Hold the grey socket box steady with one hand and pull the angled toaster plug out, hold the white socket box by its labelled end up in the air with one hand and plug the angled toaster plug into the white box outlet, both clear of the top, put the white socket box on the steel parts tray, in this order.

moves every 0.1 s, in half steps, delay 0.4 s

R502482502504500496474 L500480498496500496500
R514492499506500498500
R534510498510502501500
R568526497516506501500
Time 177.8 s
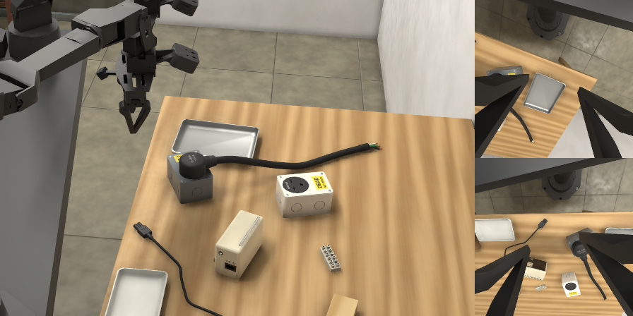C536 R464703551499600498490502600066 L461703612498600502491498600066

R603544493522510502500
R629548495530512498500
R645546496536514497500
R651546497539516493500
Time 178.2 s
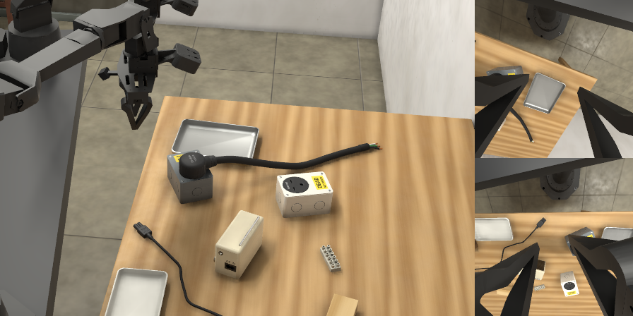C536 R467704552498600502490498600040 L461703612498600502491498600066

R651546493539518491500
R651544493539520487500
R647540494537522485500
R646538498535524482500
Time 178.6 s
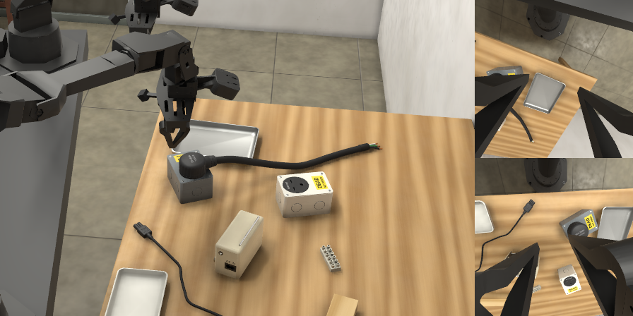C536 R484713551498599515496485599040 L461703612498600502491498600066

R648538502535524480500
R648540502534526478500
R649542496532526476500
R641536496530526476500
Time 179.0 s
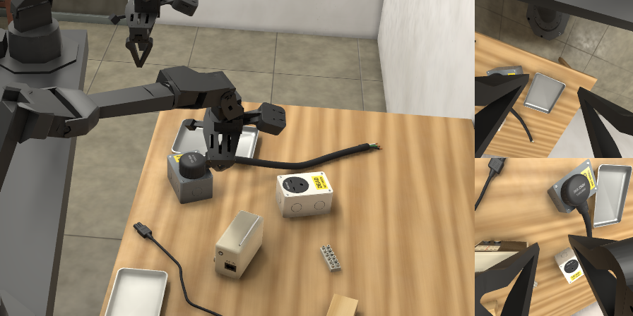C536 R507723549505594532505467594040 L461703612498600502491498600066

R629526497526524476500
R608512498522520479500
R584502500515516483500
R560490500511510487500
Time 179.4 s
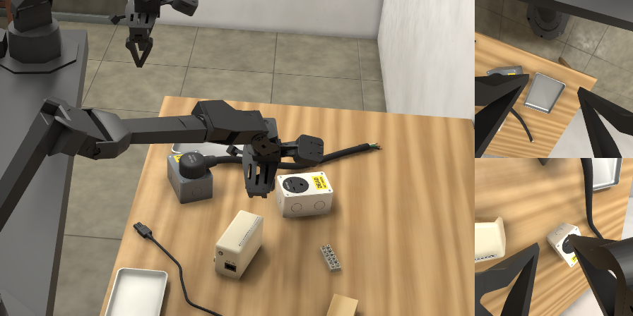C536 R530735549519586547515450586040 L461703612498600502491498600066

R538482501
hold
R516472501505502492500
hold
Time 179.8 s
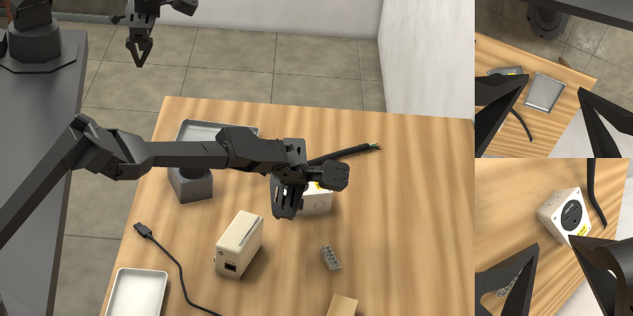C536 R543740548529581551519443580040 L461703612498600502491498600066

hold
R514474503
R513480513
R514490523504500494500
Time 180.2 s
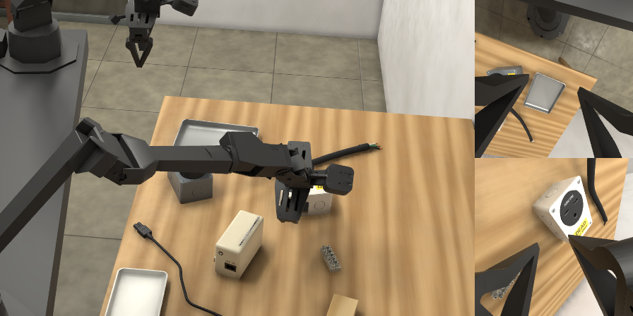C536 R545741548531580551519442579040 L461703612498600502491498600066

R520496533
R519500539
R512508531504500498500
R501520516502500500500
R492538497498500506500
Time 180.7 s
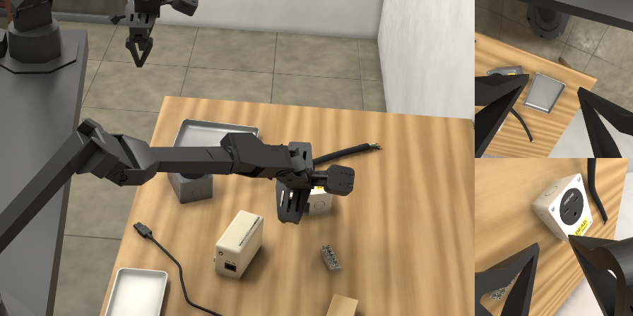C536 R546742549531580551519442579040 L461703612498600502491498600066

R489552483493500510500
R488568473489500511500
R488578465489500513500
R493580453487502513500
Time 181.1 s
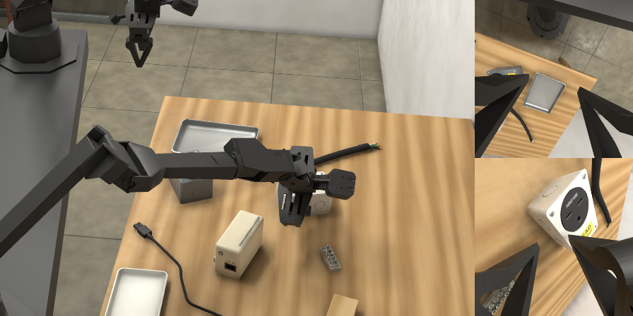C536 R546747552530580551520442579040 L461703612498600502491498600066

R496580442487504513500
R501580434
R503578426
R506578420
R506578414487506513500
R506576410
R509574406487506511500
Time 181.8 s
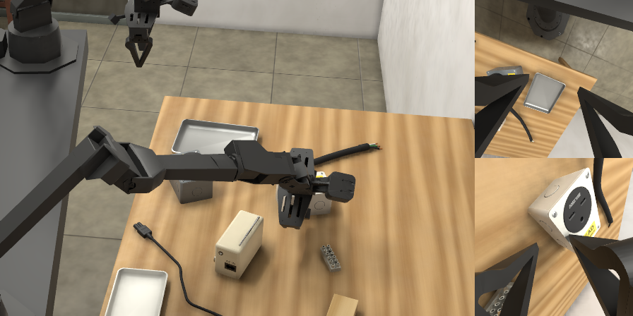C536 R547748552530580552521441578042 L461703612498600502491498600066

R506572408
R506568416489504509500
R503564430
R493544461496500506500
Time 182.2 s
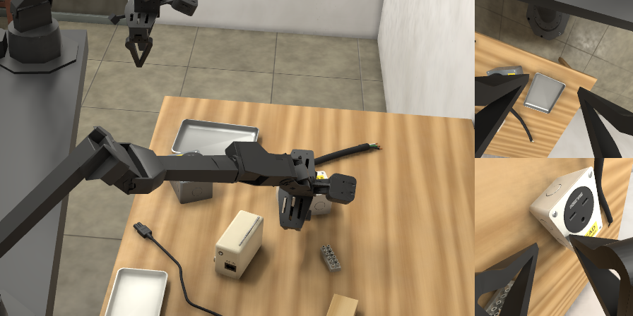C536 R547748551530580552520441578042 L461703612499600502491498600066

R494498498500496496500
R496496496502496496500
R498494496
R500494496502498498500
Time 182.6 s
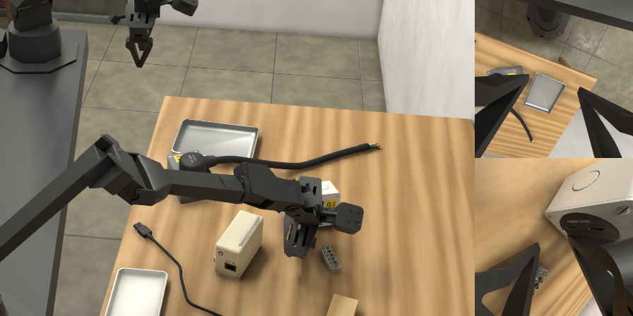C536 R549755539528583548525445580039 L461703612499600502491498600066

R502492496502498496500
R504490494
R506488494
R508484495500500494500
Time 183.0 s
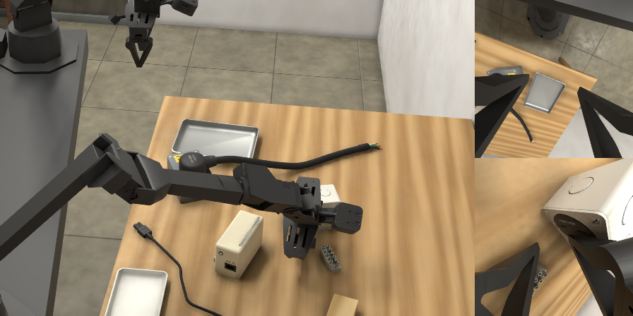C536 R549755539529582550523443579039 L461703612499600502491498600066

R514460497503500490500
R520434497505500486500
R523422494505500486500
R523414488507500484500
R519414481
R514420475
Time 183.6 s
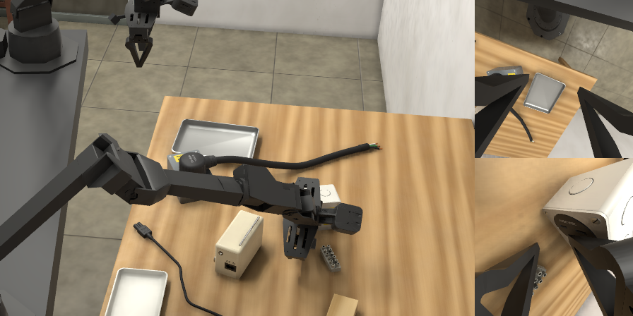C536 R549755539529581551522442579040 L461703612499600502491498600066

R508420467
R505414462
R504416468
hold
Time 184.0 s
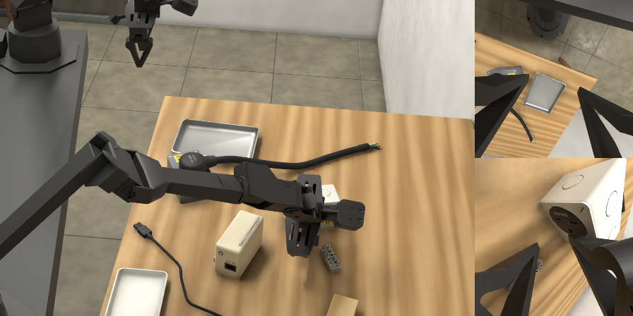C536 R550751537531579552520441578040 L461703612499600502491498600066

hold
R508448501503500492500
hold
R510448501
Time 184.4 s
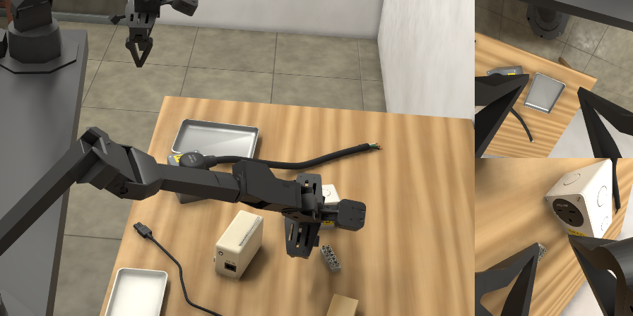C536 R549746532532579552520441578040 L461703612499600502491498600066

R510444501503500490526
R507426490501500490500
R499402486497496490500
R492374505485488485500
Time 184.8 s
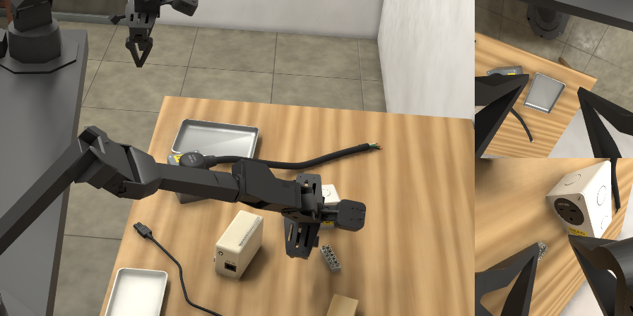C536 R549746531531580552520441578040 L461703612499600502491498600066

R484362533473478480500
R478380563458470475500
R470406586446464472500
R467432596438466466500
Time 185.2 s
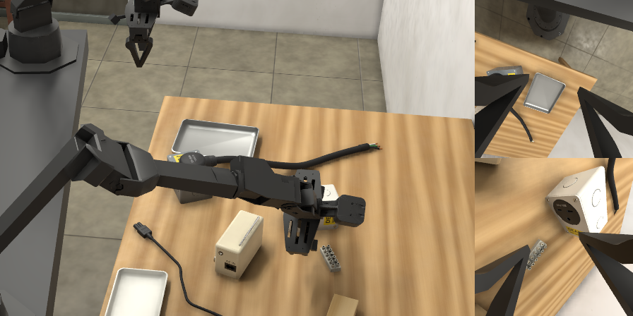C536 R548743530530580551518443580066 L461703612499600502491498600066

R472450590437472461500
R479476575445478462500
R486496555456484467500
R496496532474490476500
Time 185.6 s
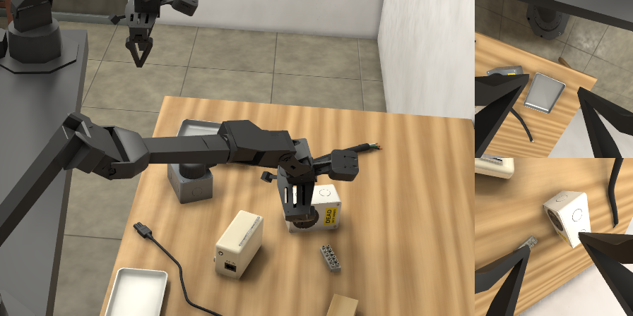C536 R543733537530589535502463593066 L461703612499600502491498600066

hold
hold
hold
hold
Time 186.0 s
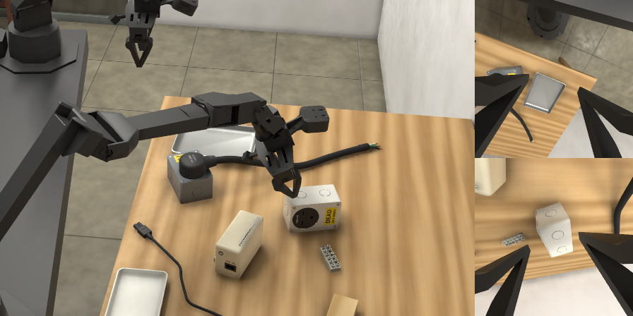C536 R538733549542590513486493599066 L461703612499600502491498600066

hold
R516486503503504490500
R526490504503506486500
R534490506503506482500
R537488511505504482500
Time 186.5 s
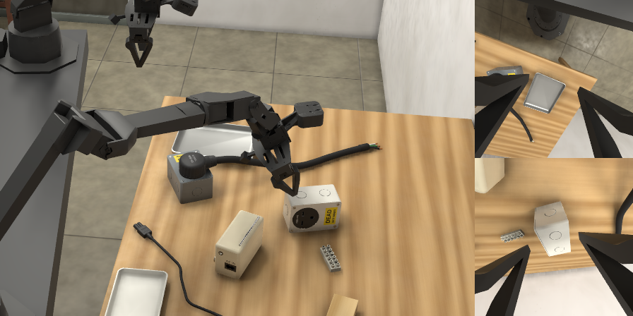C536 R538733549545589510484497599066 L461703612499600502491498600066

R537488509505502484500
R538492507
R536498503
R536502503
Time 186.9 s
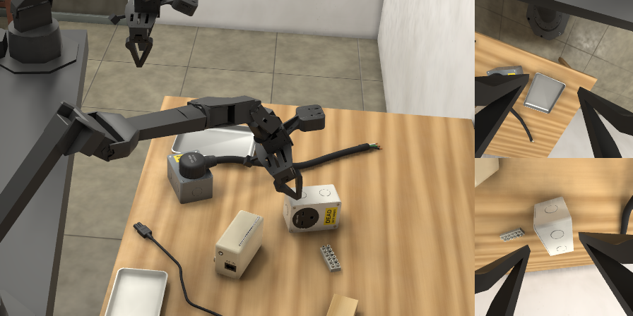C536 R541735549549587508487498599066 L461703612499600502491498600066

R536506501
R536508503
R536510505
R536510505
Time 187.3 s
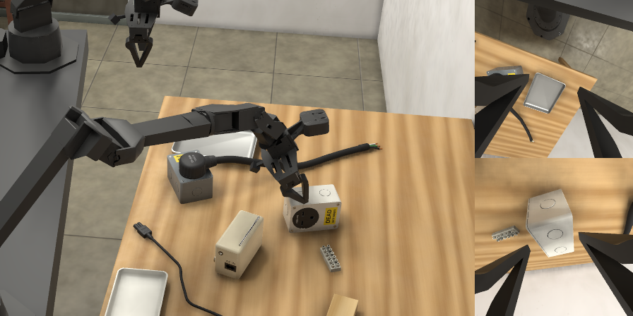C536 R545738550552585509487498599066 L461703612499600502491498600066

R532502502
R526492502504502494460
R520480501504500494460
R516474501502500494460
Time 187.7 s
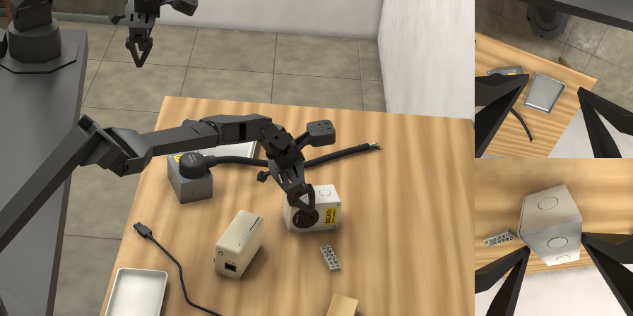C536 R548744550552585508488498599066 L461703612499600502491498600066

R516474499502500494490
R514474499502502494490
R514474499502502494490
hold
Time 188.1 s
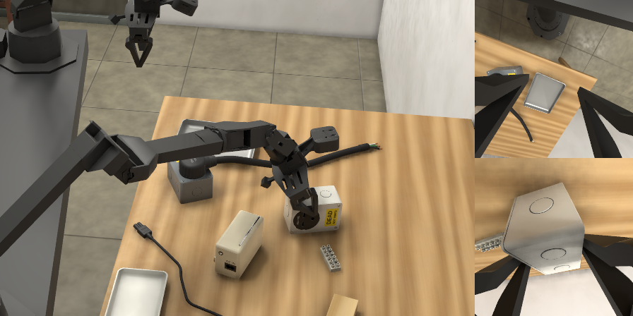C536 R550747551552585509488497599055 L461703612499600502491498600066

hold
R514460499505500492500
R516444499507500490500
R516424499507500486500
R514406499509502485500
R514400497509502483500
R514394499
R516390499509500481500
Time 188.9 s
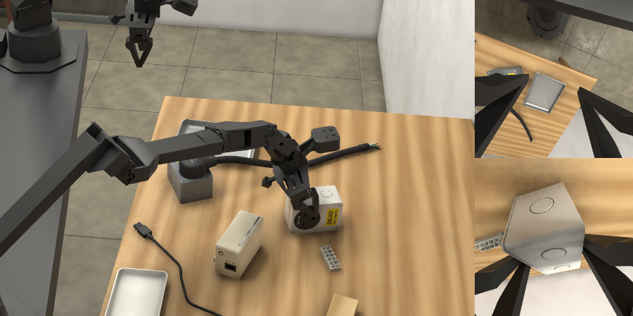C536 R550747551552585509488497599055 L461703612499600502491498600066

R514390499509500481500
R514390499509500481500
R514388499509500481500
R514388505509494481500
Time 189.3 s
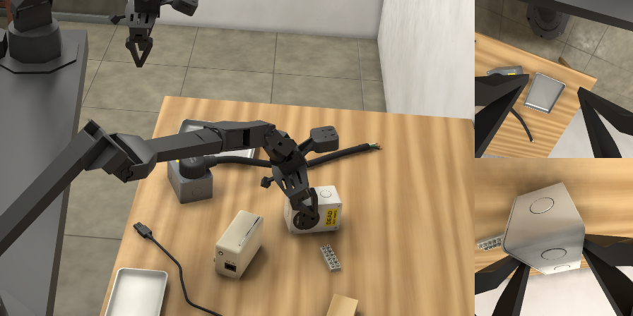C536 R550746550553585508488498599055 L461703612499600502491498600066

R509384513509484483500
R502380526509462483500
R493376538509444485500
R483372545509434487500
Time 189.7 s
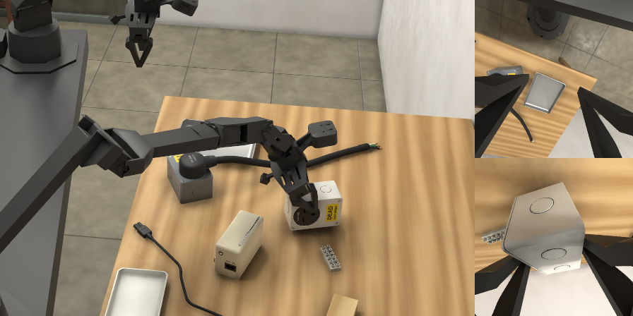C536 R550743549555583509488498599055 L461703612499600502491498600066

R475372544509432487500
R467374542509432489500
R459376537509432489500
R454378531509434489500
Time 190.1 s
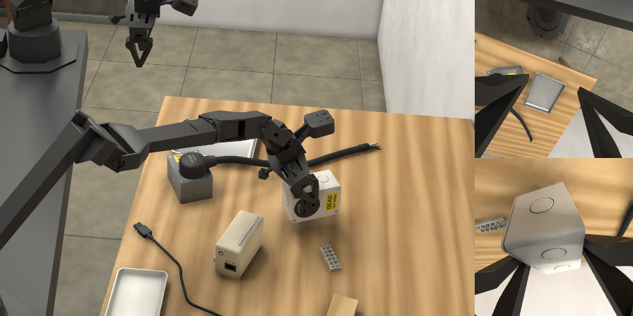C536 R548738552553583518470499596055 L461703612499600502491498600066

R448382524509434491500
R443386516509436491500
R439390510509436491500
R434396503509434491500
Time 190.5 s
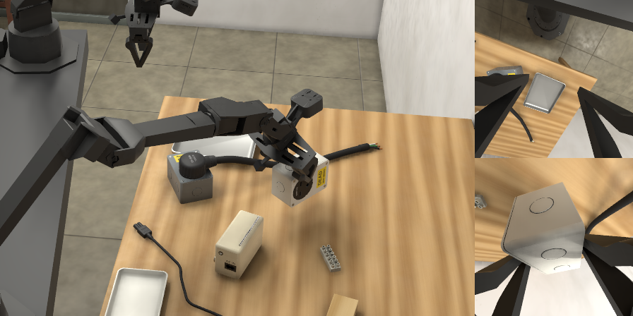C536 R542732558542583536435500576055 L461703612499600502491498600066

R430402499509434491500
R426408493509434491500
R425414489507436492500
R423422483507436492500
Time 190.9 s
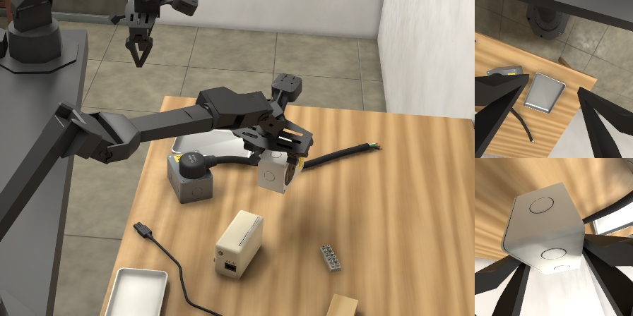C536 R532726561525584548412499547055 L461703612499600502491498600066

R421430476507438492500
R426440469507444492500
R432448463507450492500
R441454462507454492500
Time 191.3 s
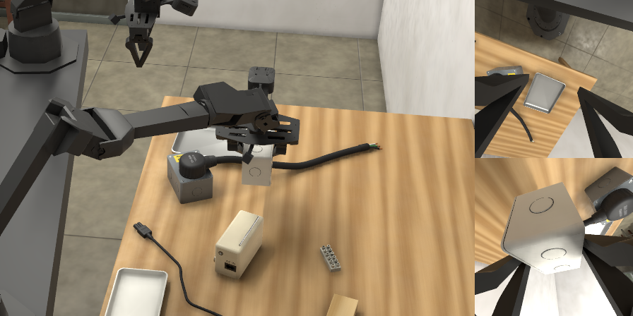C536 R520722560505584553401499511055 L461703612499600502491498600066

R443460460507452492500
R437466453505442490500
R427480449503430492500
R419512460502418494500
